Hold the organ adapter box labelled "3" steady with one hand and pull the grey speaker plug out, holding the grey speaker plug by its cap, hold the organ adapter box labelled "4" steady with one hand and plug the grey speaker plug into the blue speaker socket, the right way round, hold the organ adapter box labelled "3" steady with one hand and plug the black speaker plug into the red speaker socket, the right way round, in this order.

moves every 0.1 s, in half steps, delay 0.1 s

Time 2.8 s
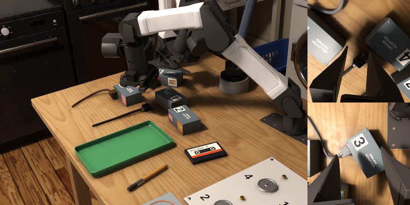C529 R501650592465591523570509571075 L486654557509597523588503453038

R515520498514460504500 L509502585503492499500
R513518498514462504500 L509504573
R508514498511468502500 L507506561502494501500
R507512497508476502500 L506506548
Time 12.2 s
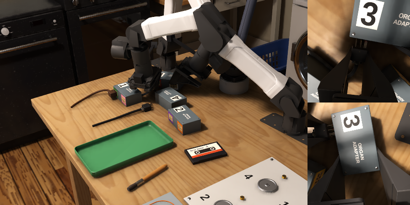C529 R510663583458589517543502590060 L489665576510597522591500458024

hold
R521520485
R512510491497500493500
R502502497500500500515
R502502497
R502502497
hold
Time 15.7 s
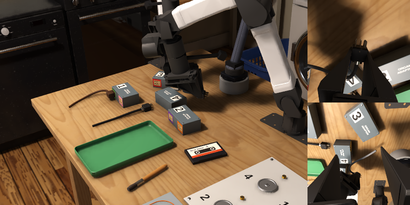C529 R502626584507597477574510566075 L530654536524597506465514407024

R483476485489510484500 L543512484498546503500
R483480482491508485500 L540510489498546503500
R484482481492508483500 L535512493498546503500
R483488478492508483500 L532510498496546502500
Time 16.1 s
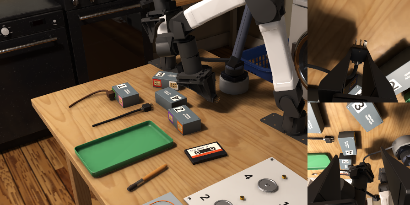C529 R499623581514595471578507562075 L537656533523597499443512419024

R484490476492506483500 L528508501495546504500
R484496472492506483500 L521506504495546504500
R487500468493506484500 L516506508498546503500
R488506467493506484500 L510506511499546502500
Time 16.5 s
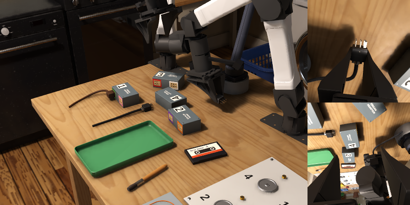C529 R496622576523591465582501557075 L542658534518598489420508441024

R490510466493504484500 L503504514497546501500
R493516465493502484500 L496502518496546502500
R498524466495502485500 L487502520498546503500
R502530466497502486500 L479500522498546503500
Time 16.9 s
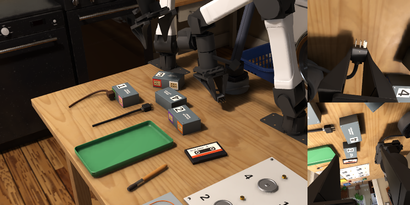C529 R494625570531587461583494555075 L541659537512598483406506467024

R505536465498502487500 L473500525499546502500
R509542466498502487500 L469498528499548502500
R514546466498502487500 L465498530499548502500
R516548470498500487500 L462498528498546503500
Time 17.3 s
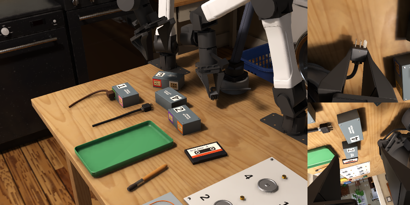C529 R496632564537584460583489554075 L536659542506598480400505496024

R519550472500500488500 L459498529498546503500
R521550473499500490500 L457498528498546503500
R523550474501500491500 L456498529499546502500
R522548476501500491500 L459498529499546502500
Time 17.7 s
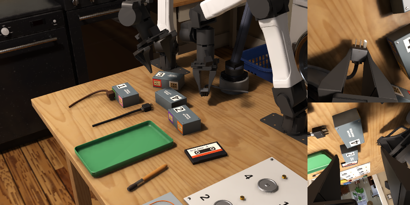C529 R499641559542581460582484554075 L529658548498598479403503525024

R521546478501500491500 L462498531498544503500
R520540482500500493500 L466498529498542503500
R517536484500500493500 L470498526498538503500
R513528487 L476496520499530502500
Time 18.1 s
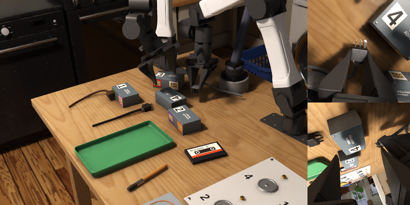C529 R502648556546580460582481554075 L523658552492598480412502547024

R511520490500500496500 L481496516499524502500
R508512495
L492500505
hold
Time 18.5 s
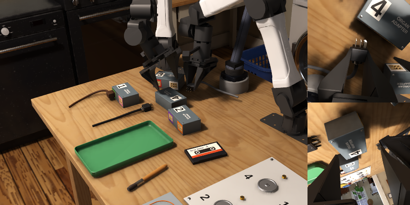C529 R503652554547579460581479554075 L521658555489598481418502557024

hold
R497512498497502501500
R492524498495504501500
R489534498495506501500
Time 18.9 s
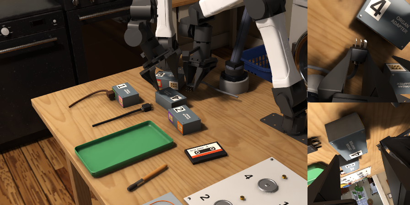C529 R503654554546579459582480554075 L520658555489598481418502557024

R488534497495508501500
R490532496
R495530497
R498524499
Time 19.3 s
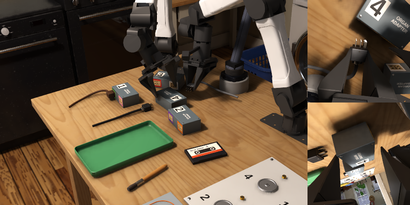C529 R501659554544578455584482552075 L520658555489598481418502557024

R500516500
R500510500
R498504499499500502500
hold
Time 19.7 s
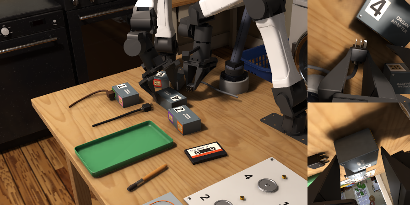C529 R501662554544578455584482552075 L520658555489598481418502557024

R497502501499500502460
R498502499500500500460
R498500499500500500460
R498500499500500500490
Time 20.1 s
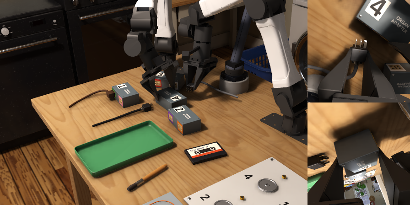C529 R501662554544578455584482552064 L520658555489598481418502557024

R498500499499500502490
R498500499499492502490
R497498498499484502500
R496498495500474500500
R497496493501470498500
R499498495499466497500
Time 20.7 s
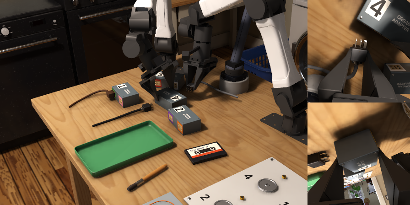C529 R500662553547578459579483559063 L520658555489598481418502557024

R500498496499466497500
R502500497500470496500
R502500497500474496500
hold
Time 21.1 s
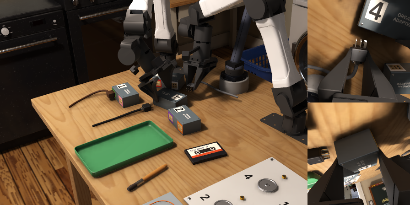C529 R499662553554579470565484574063 L520658555489598481418502557024

R503498499499492497500
R504498498
hold
R503500499
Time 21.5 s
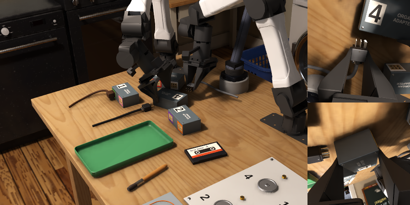C529 R499662553556579474560483578063 L520658555489598481418502557024

R490510508505500508500 L490508501499506502500
R479520515509500515500 L485516502499510502500
R474522515510500518500 L483522501499512502500
R477520514 L482524498499512502500
L487524499
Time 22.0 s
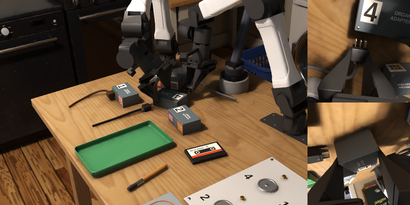C529 R499663553555579475560483578063 L519660556488598481421502561024

L493522500
L497518501
L496512500
hold
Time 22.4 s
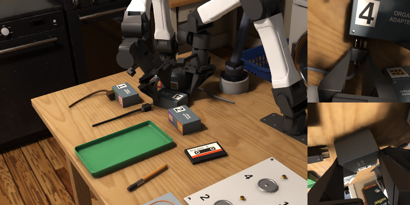C529 R499663553555579475560483578063 L517664556487598482423502563024

hold
L498502499
hold
L497500498
L496498495
L495496492500500500500
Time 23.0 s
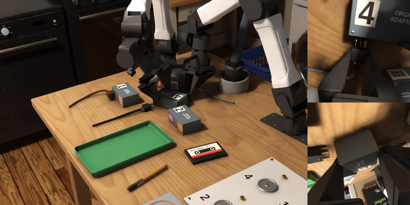C529 R499663553555579475560483578063 L517665556487597482423502563024

hold
hold
L498498499499500502500
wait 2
L499498497
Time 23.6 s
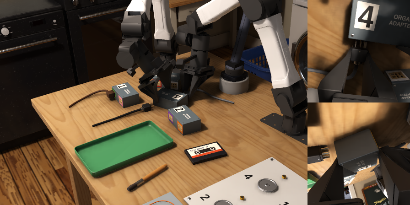C529 R499663553555579475560483578063 L517664555487597482422502563024

L502498497
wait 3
L497496498
L496496495
L494496494501498503500
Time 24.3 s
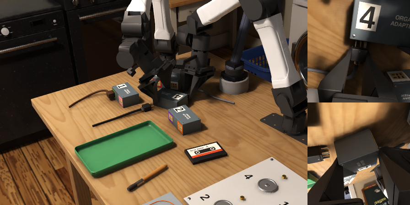C529 R499663553555579475560483578063 L517664555487597481422502563024

L493498493499498502500
L490498489496498502500
L490498489495498504500
L490496489
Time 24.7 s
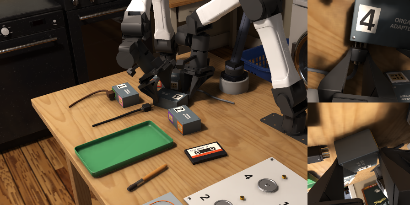C529 R499663553555579475560483578063 L516664554488598482422502562024

hold
hold
R495514546522502506500 L484486476486486508500
R514508577537502497500 L476478462477478511500
R529502602549500488500 L474470447469504516500
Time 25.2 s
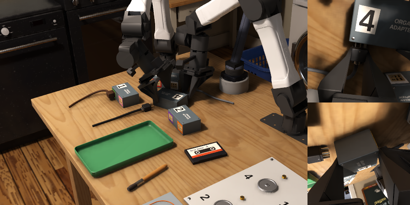C529 R499663553556579475560482578063 L516664553489597480419502558024

R541498621560502483500 L473464432462534519500
R540496626563502482500 L470464435464514520500
L467464442468478522500
R539494620 L471466445469490521500
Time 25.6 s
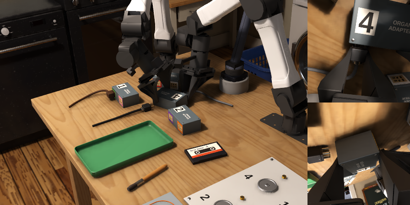C529 R500663554557579477559480578062 L515664551485596478425503566024

L474470442471520517500
L472470443470506519500
L470468449470480519500
L471470447468492518500
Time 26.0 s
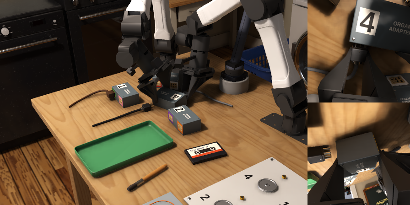C529 R500663554556579477560481578062 L514663551485596477423503563024

L474470442469522516500
L471470445470508519500
L467470450470480519500
L469470448468492518500
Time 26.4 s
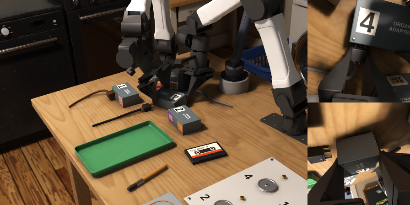C529 R500663554556579477560481578062 L514663551485596478423503564024

L473470444469520516500
R543492622561502481490 L471470445470508519500
L467470447470480519500
L468470445468492518500
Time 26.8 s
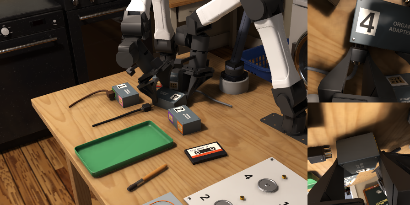C529 R499663554556580477560481578061 L514663551485596478423503563024

L473470441468522518500
R545492621 L470470442468508518500
L466470444469478521500
L467470442467488520500
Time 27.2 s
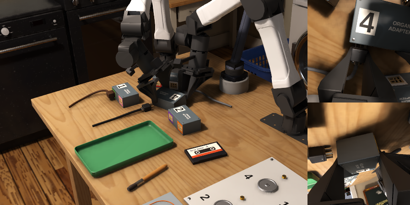C529 R499663554555580477560481578061 L514663550485596478423503564024

L472472438468516518500
L471472440468510518500
L469470443467488520500
L469470443467484520500
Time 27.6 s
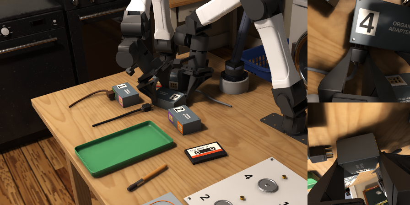C529 R499663554555580477560481578061 L514663550485597479424502565024

R543494618557502479500 L472474446470496519500
R527500589544502489500 L484484462481502512500
R507508554526502500500 L494496480492502505500
R487512520511502509500 L503506499502500497500
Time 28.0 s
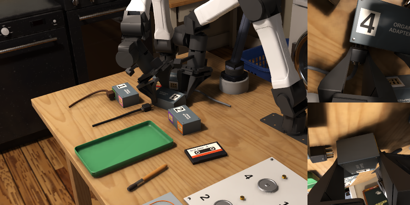C529 R499663553554580476560483578061 L514663551486597479422502562024

R473516498502502515500 L509512512510500492500
R472514492500502516500 L511512513510500492500
L509512512509500494500
R477514495
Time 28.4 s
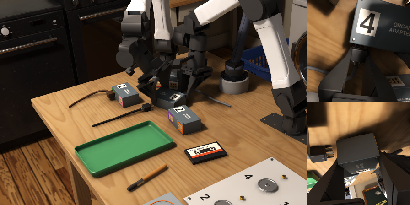C529 R497663552553581474560485578061 L514663552487597481422502563024

hold
R482514503504502512500 L505510508506498494500
R504510535519502500500 L490496489506490494500
R528506573536502487500 L474482470502488497500
R544498597547502477500 L466474451491512506500
R556490616557502472500 L460470438478536517500
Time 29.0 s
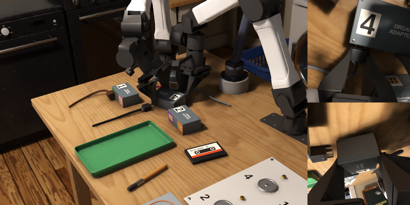C529 R498663553554580475560484578061 L514663551492599485420503560024

R556490619557502472500 L456472442472512523500
R556488616556500473500 L454472449471476524500
L458474446472490523500
L463474442472522523500
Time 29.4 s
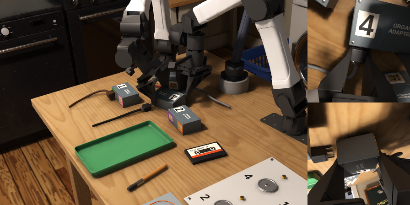C529 R499663554555580476561481577061 L513662550493599487423503563024

L458474446471506524500
L453474450469474523500
L457474448469486523500
L462476444471518524500
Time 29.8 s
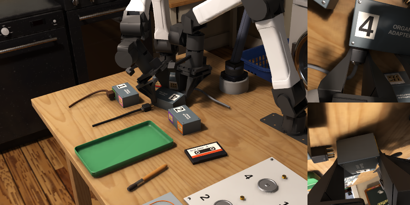C529 R499663554555580476561481577061 L513662550493599488424503564024

L459476444471512524500
L456474450471488524500
L459474449469484523500
R552490611552498476500 L462476451472498523500
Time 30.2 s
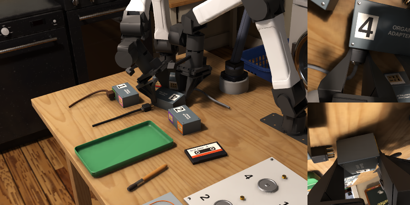C529 R499663554555580476561481577061 L513663549493599488425502566024

R533498584539498486500 L475484468482506515500
R514508551525498497500 L489492487493504507500
R494514522512498507500 L501498503503502499500
R477518500501498514500 L510504518510502495500
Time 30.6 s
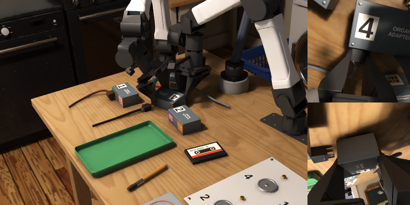C529 R498663553554580475561482577061 L513663550493599489425502566024

R475518494500498516500 L512506519510502492500
L508504517509502494500
hold
L506504513
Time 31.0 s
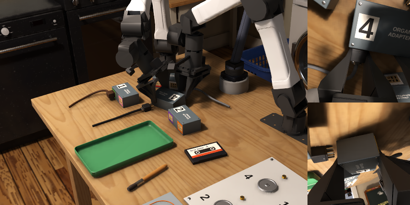C529 R497663552552581475562484577061 L514663551495599491425502566024

R482516498500498512500
R494508499500498504500 L503502507504502498500
R504500498498498496514 L499500502500500500514
R507498497 L499500502
R504500498499500497500
R500500500500500500500
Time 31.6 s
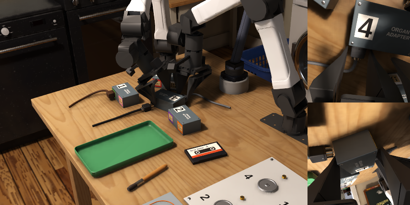C529 R498662552554580474561484577075 L513663551494599491425502566038

L501498503
R500492500 L502490504
R500480500 L505480508
R499464497500502500500 L510466511
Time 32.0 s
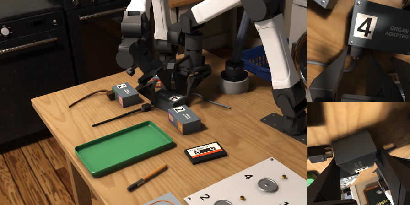C529 R498662552554580474561483577075 L513662551494599491425502566038

R498450496503506499500 L514456516504496500500
R495448497507516500500 L519454519511492502500
R492452498512524500500 L520460517515486502500
R489460498515532502500 L518466513521480501500
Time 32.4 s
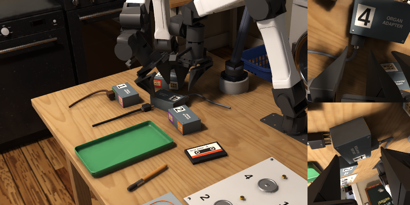C529 R498654551553580473564482575075 L515655553494600493424500565038

R488466497518536502467 L514472508526476500504
R487476494520540503500 L510478506531474500500
R488482493521542501500 L504484500533470499500
R488488493521542501500 L498488499535470500500
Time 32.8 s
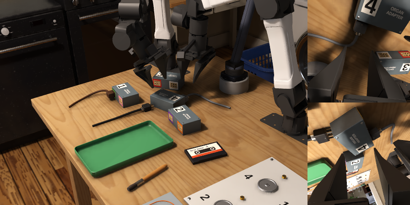C529 R495648550545584471581475554042 L518650555494599510415490551042

R491492492521542501500 L495490497535468500500
R492496490520542503500 L493492493534470502500
R495498490520542503500 L492494490532470501500
R493502489520540503500 L490496489533470499500
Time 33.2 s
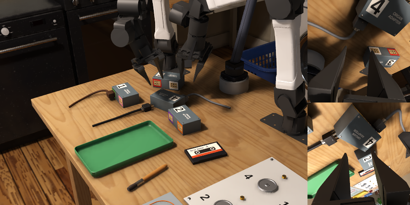C529 R494646549538588470591471530042 L517648554490596527407481533042

R494504487518542502500 L488496488535470500500
R494506487518542502500 L488498488535470500500
R494506487518542502500 L489498487535468500500
R492508486520542503500 L489500487535468500500
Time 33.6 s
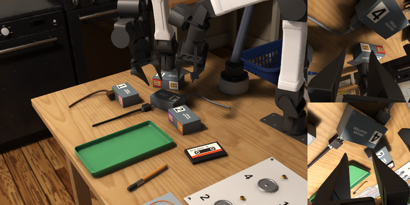C529 R493647547530591472595469502042 L516648552484588544403477510042

R494508487520542503500 L488500485535470500500
R495510490520542503500 L489498484534470502500
R495512492520542503500 L487496483532470501500
R494514494520542503500 L488496481535470500500
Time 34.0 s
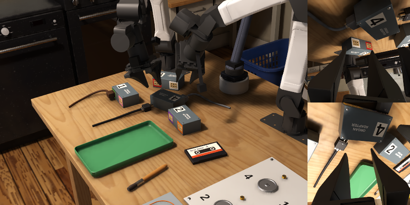C529 R492648544521595477591473470042 L513648548472575559404478483042

R494514494518542502500 L488496481535470500500
R494514494518542502500 L491496480533472499500
R494512494520542503500 L489496479533472499500
R492512498520542503500 L491494480532474498500
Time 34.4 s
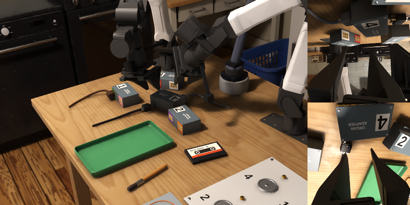C529 R491651543515598483580478444042 L511647545460562567409484461042

R489512498520542503500 L491494480532474498500
R491514499517542503500 L491492480529476499500
R493514500517540503500 L491492480526478500500
R493512500515538502500 L493492481524480498500
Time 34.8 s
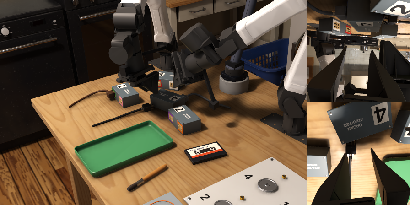C529 R489653543510599491565486425042 L510647541450551570416493446042

R493510500513532501500 L495494485522482499500
R493510500511526502500 L496494488517486499500
R495508501509520501500 L498494492513492501500
R496504500506512501500 L499496495509496501500
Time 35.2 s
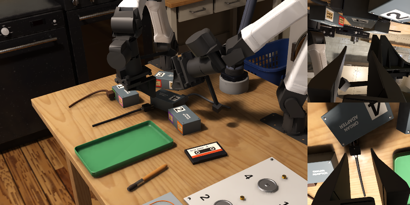C529 R488655543508600498547494412042 L508646538442541570424502435042

R497502501
hold
hold
R492514502
